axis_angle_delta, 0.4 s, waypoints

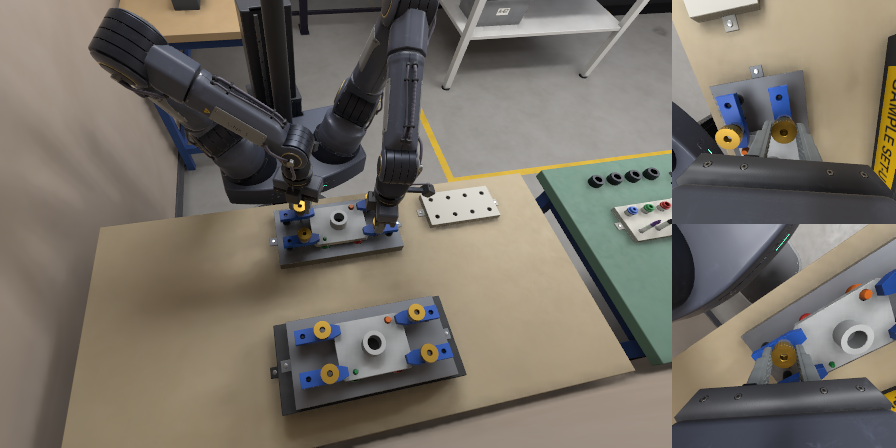R 309 -48 102, 1 0 -100, 58 82 0, 32. L 417 133 102, 0 0 -100, 92 -39 0, 33. Base. Camera 769 -155 833, -45 21 -87, 34 94 6

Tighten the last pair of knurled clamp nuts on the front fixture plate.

right position: 0.0 0.0 0.0; rotation: 0.00 0.00 -1.00 50.4; gripper: 2.2
left position: 0.1 0.0 -0.1; rotation: 0.00 0.00 -1.00 50.3; gripper: 2.2
base: 0.0 0.0 0.0
